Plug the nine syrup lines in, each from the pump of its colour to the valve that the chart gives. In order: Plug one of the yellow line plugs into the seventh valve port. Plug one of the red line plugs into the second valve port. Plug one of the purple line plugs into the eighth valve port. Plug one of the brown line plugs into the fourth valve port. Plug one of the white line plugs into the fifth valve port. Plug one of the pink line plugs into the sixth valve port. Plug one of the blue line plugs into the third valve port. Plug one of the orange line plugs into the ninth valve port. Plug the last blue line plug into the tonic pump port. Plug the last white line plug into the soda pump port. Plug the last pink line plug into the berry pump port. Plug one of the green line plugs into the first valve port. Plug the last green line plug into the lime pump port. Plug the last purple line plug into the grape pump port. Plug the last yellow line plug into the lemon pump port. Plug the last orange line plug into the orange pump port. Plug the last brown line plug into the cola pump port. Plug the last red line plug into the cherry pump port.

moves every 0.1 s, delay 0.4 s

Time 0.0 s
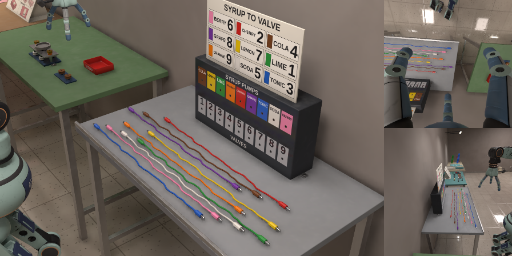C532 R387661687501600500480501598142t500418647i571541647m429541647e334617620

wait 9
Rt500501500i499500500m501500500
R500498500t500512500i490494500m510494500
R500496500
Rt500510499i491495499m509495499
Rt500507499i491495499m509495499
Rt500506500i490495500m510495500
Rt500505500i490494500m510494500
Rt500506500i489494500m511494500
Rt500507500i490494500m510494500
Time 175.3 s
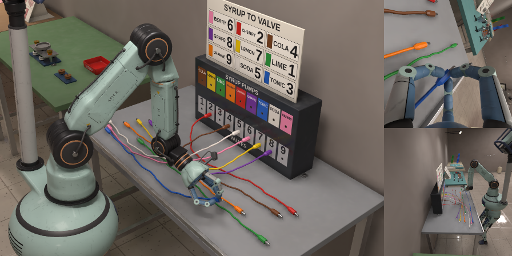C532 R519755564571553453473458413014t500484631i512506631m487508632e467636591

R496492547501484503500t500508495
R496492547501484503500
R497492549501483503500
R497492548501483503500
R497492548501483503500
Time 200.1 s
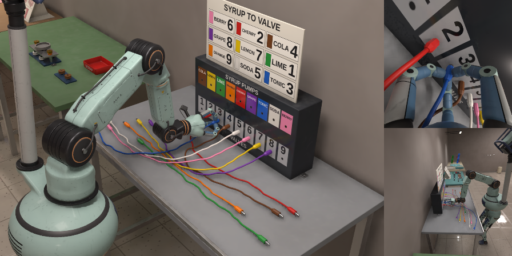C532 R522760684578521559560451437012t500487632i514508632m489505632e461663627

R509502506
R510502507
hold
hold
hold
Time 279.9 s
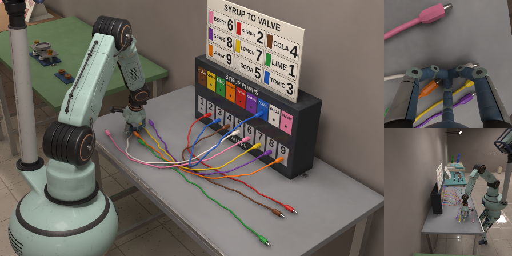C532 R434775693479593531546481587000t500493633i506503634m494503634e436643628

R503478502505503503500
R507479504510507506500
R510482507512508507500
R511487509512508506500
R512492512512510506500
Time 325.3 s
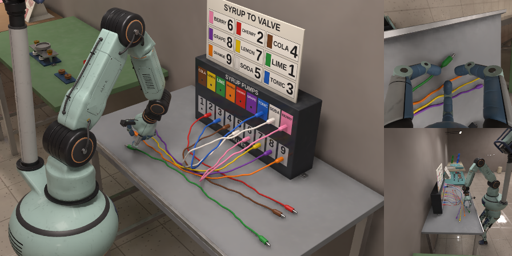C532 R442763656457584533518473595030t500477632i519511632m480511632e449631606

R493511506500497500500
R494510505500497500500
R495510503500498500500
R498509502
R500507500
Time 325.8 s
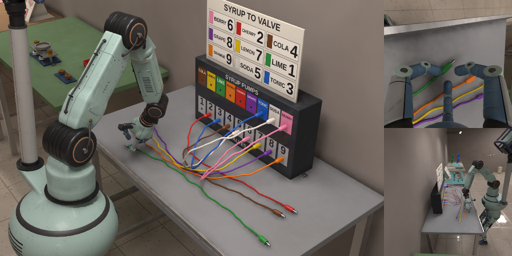C532 R438769659454584529511473596030t500477632i519511632m480511632e449636612

R500505500
R500504500
hold
hold
hold
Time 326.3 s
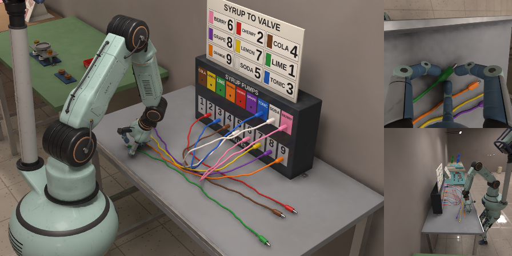C532 R437773660454584529510473596030t500477632i519511632m480511632e451639615

R501500500t500505500i496498500m504498500
hold
R501501500t500505500i496498500m504498500
R501502500t500503500i496497500m504498500
R501502500t500503500i499499500m504498500
R500503500t500498500i500499500m504498500
Rt500499500i499499500m500499500
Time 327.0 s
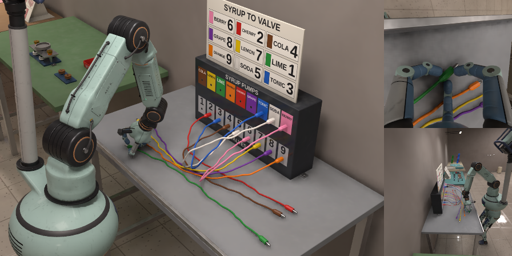C532 R437774660454584529510473596022t500482632i516510632m483510632e451640616

R500504500t500501499i496497498m502498498
Rt500503499i494497498m503498497
hold
Ri495497498
hold
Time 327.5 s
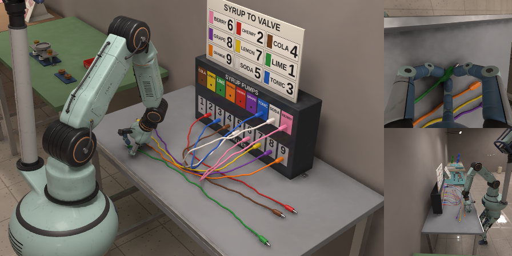C532 R437774660454584529510473596019t500483632i517510632m486508633e451640616

hold
R501497500504500506500
R501490500509499513500m502497498
R502486499510499516500t500503499i498499500m504496498
R502485499510500516500t500504498m505495497
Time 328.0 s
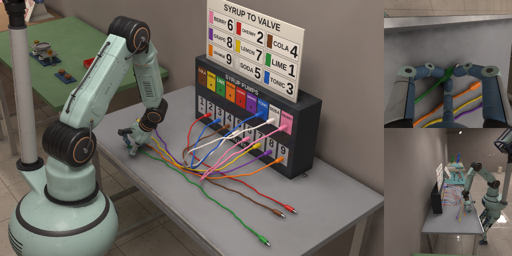C532 R437774660454584529510473596017t500484632i516509631m487508632e451640616

R501485499510501516500i498499500
R501485499510502515500t500506497i497498499m506494495
R502486499508507511500i497498499m507493495
R502486501505513507500t500507496i497498499m508493494
R502486501502516503500m508492494
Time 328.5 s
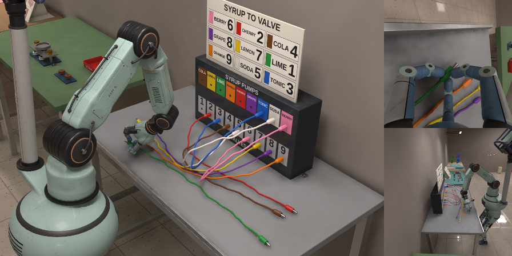C532 R437767660435565540518462591014t500484632i512507630m487508632e461645613

R504488502500517500500i498499500m508492493
R505490503499518499500m508491493
R506491504499519499500t500507495
R508492506499519500500
R510492508499518500500
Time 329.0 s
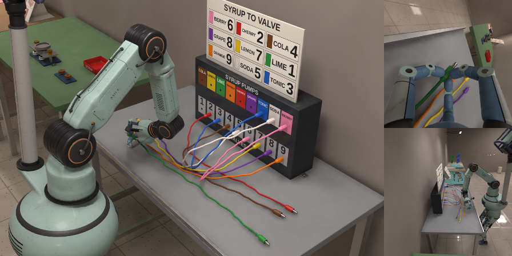C532 R439759661438551559541457580012t500484632i510506630m487508633e462642608

R512493509499518499500
R513494509499519499500i499500501m507490492
R513494510499519500500t500508495m508489492
R514493511498519500500t500509494i498499500m509488491
R514494512498519500500t500510493i497498499m510488489
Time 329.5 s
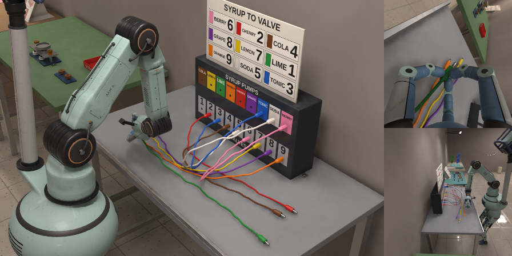C532 R444755665462553576565458563012t500484632i510506630m487508633e456635605

R515493513499519499500t500509494i498499500m509488490
R516493513498519499500t500510493i497498499m511488489
R517492514498519500500m511487488
R517492514498519500500
R518492516498519500500
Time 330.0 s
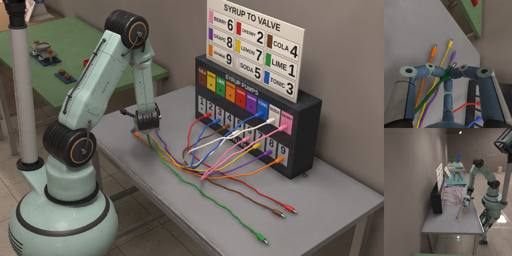C532 R453751671491556582583459537012t500484632i509506630m487508633e448631606

R519492517498519500500
R520492517498519501500i498499500
R521493518498519501500
R521493519498519501500
R523495520498519501500t500510492i499499500m511487488
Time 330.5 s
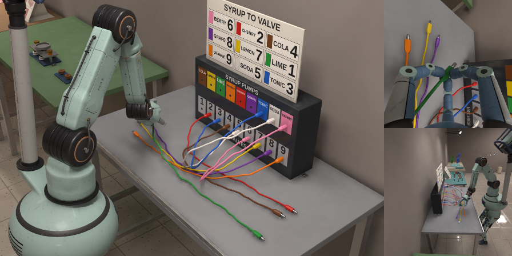C532 R463748679519559578591460508012t500484633i509506630m487507633e440627607

R525497521498519501500
R526499522498519502500
R526501523498518502500i500500501
R525508522498518502500
R523516520498517502500
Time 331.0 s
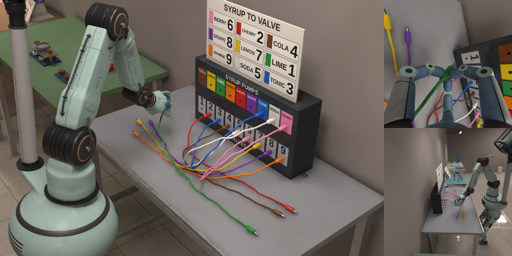C532 R476745689544563565589461477012t500484632i509506631m487507633e436628611

R518522515498511501500
R513524511499505500500
R511518508500502500500
R510512507t500509493i501500502m510489490
R510508507t500508495i502501502m508491492
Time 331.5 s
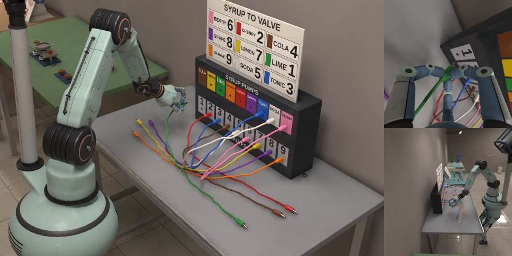C532 R490749699559567545579463451012t500484632i509506631m487507633e438639622

R509505506
R507501505t500509494m509490491
R505500504
R504500504
R503500502
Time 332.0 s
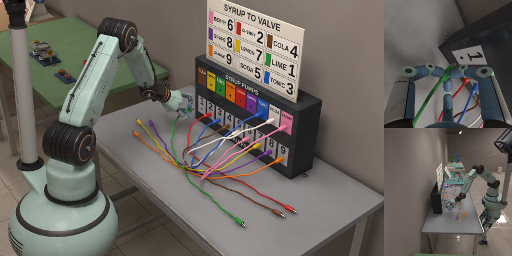C532 R496757703560567543578463449013t500484632i510506631m487508633e441645627

R501500501
hold
hold
hold
hold
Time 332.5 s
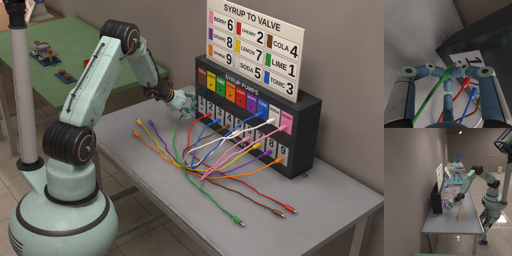C532 R498758705560567543578463449014t500484632i511507632m487508633e442647628

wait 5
R503500500
R506501500499500501500
R507501499
R506501499499499502500
R505501500
R505501500
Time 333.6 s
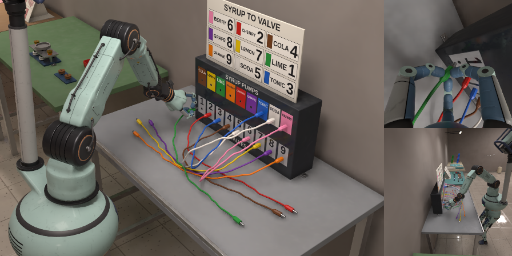C532 R499758705560567543578463450014t500484632i512507632m487508633e443647628

R504501501
R504501501
R503501501
R503501501
R503500502
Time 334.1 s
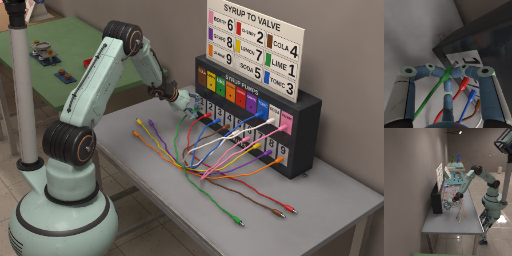C532 R502758705558569543579464451014t500484632i512507632m487508633e445648627

R503500502
hold
R501500501i499500500
Rt500508494
Rt500509493i498499499m510489490
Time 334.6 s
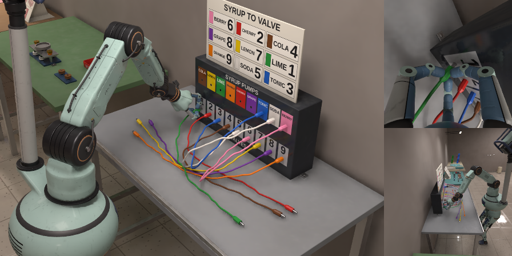C532 R504759706558569543579464451014t500484632i512507632m487508633e445649628

Rt500510493i496498498m511488489
R501500501501500499500
R502499502502500498500
R504500502503501496500
R504500503504501494500
R504500503505500493500
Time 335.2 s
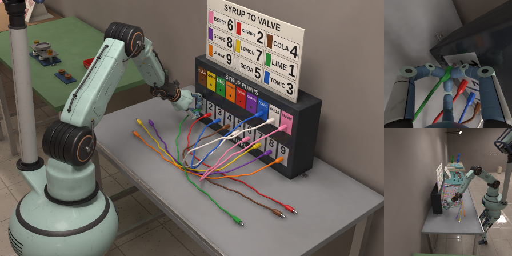C532 R504759706558569543579464451014t500484632i511507632m487508633e445649628

R503499502505500493500
R503499502503500495500i499499500m511488489
hold
hold
hold
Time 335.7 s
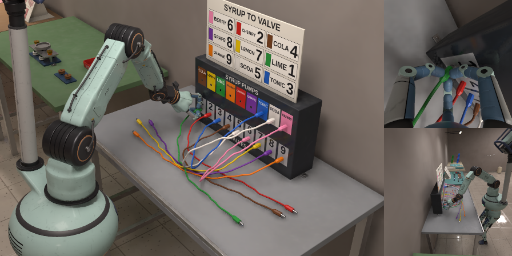C532 R505758707564561547576460448012t500484632i510506631m487507632e445651629

hold
Ri501500501
Rt500508495m509492492
R500499501t500503498i500500501m503496497
R499499500t500499500i501501500m499500500
R499499499t500496500i502502499m497501500
R499501499501500499500t500495500i505503499m496502500
R499503499504500494500t500492501i509505501m494504500
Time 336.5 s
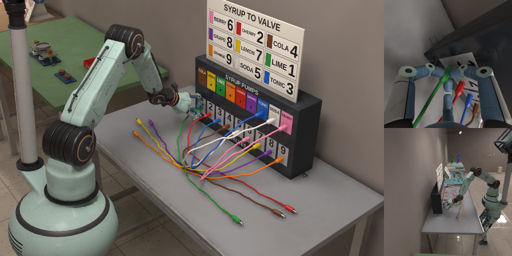C532 R505758707566558548575459447012t500484632i510505632m487508632e445651630

R499504499508499488500t500496500m496503500
R499504500511499485500m497502500
R499504500512499485500t500501500m498501500
R499503499511499485500
R499504498511499486500
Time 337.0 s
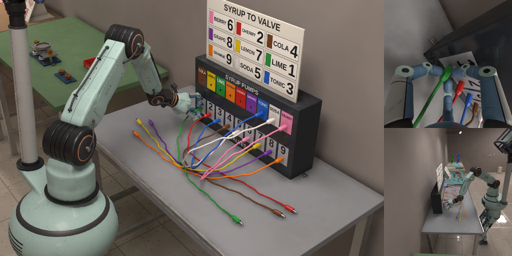C532 R505758707569552550572457446025t500477633i516509632m482511632e445654632

R499503499507499491500
Rm498499501
R501500500501500499500
hold
Rm499499500
